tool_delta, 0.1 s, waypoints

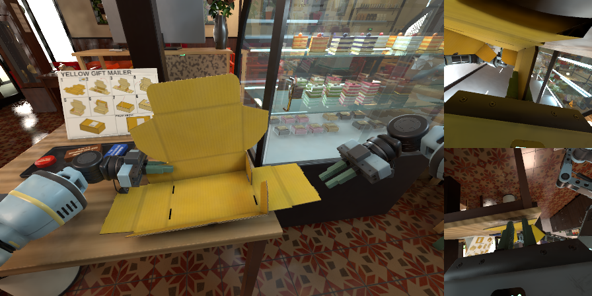R 292 340 344, -76 64 -10, 16 3 -99, 18. L -157 334 390, 99 11 12, -12 -3 99, 2. Base. Camera 407, 0 56 83, 100 0 0

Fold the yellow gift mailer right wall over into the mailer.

R492500546500500502524 L497501497500496500498 B500500500
